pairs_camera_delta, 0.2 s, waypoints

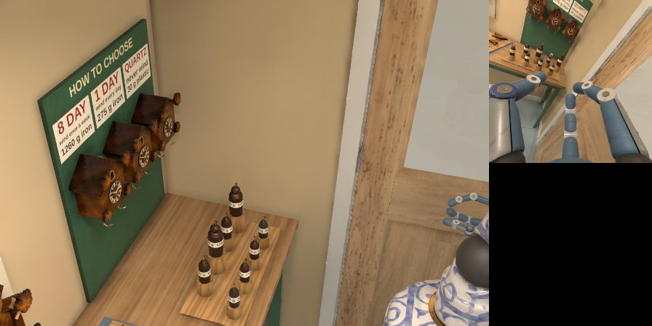R 513 115 1358, -89 -21 40, 45 -51 73, 35, tips 0 -50 147, 11 7 147, -11 7 147. Base. Camera 1161, 0 -81 -58

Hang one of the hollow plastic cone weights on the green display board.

position x=+0 y=+0 z=+0 rotation rx=-0.1 ry=+0.0 rz=+0.0 grip=-1 thumb thumb_x=+0 thumb_y=+0 thumb_z=+0 index index_x=+0 index_y=+0 index_z=+0 middle middle_x=+0 middle_y=+0 middle_z=+0 | base forward=+16 left=-21 turn_left=+0.3
